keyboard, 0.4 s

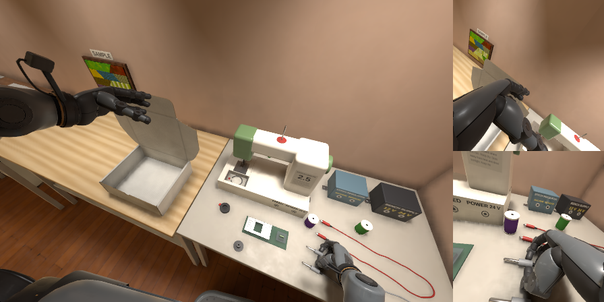R 338 723 170, -27 94 21, 71 4 71, 3, tips 18 31 107, 25 58 109, 6 44 75, -13 40 67. L -200 246 375, 85 47 23, 33 -15 -93, 96, tips 17 13 122, 29 -106 123, 6 -107 125, -18 -107 121. Base. Camera 721, 0 73 69, 100 0 0

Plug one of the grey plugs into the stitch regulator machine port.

R> r21 w1 x3 thumb 1 9 -5 index -1 -8 -6 middle 0 0 -3 ring 0 0 -3
